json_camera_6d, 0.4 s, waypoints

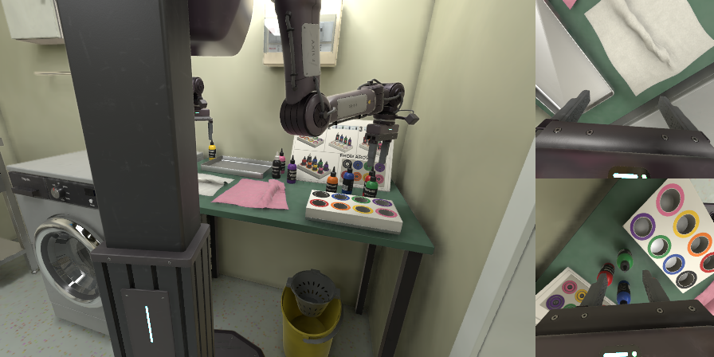R 361 -57 797, -3 95 32, -82 16 -55, 56. L -304 -173 1030, -3 95 32, -84 15 -52, 110. Base. Camera 343, 4 -95 -32
{"right": {"position": [0.361, -0.057, 0.797], "rotation": [0.572, 0.280, -0.771, -0.820, 0.155, -0.552], "gripper": 0.056}, "left": {"position": [-0.304, -0.173, 1.030], "rotation": [0.540, 0.288, -0.791, -0.841, 0.146, -0.521], "gripper": 0.110}, "base": [0.000, 0.000, 0.000]}

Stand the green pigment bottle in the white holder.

{"right": {"position": [0.358, 0.027, 0.826], "rotation": [0.564, 0.288, -0.774, -0.825, 0.154, -0.544], "gripper": 0.056}, "left": {"position": [-0.305, -0.173, 1.030], "rotation": [0.541, 0.289, -0.790, -0.840, 0.146, -0.522], "gripper": 0.110}, "base": [0.000, 0.000, 0.000]}
